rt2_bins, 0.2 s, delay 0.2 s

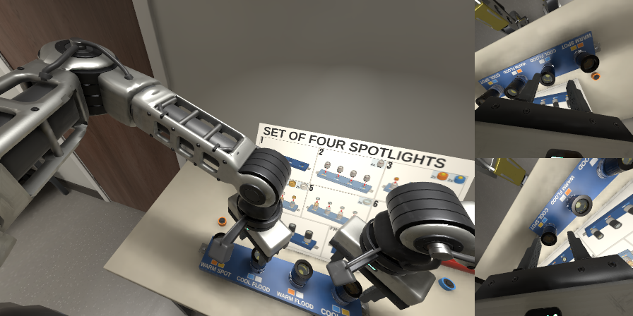R 282 -145 112, 0 0 -100, 63 78 0, 52. L 292 36 112, 0 0 -100, 63 78 0, 52. Base. Camera 120 22 508, 71 20 -67, 27 -96 0

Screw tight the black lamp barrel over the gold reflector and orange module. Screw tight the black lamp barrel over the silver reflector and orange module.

0 128 148 126 128 128 155 133 129 147 126 128 128 155 134 128 128 128
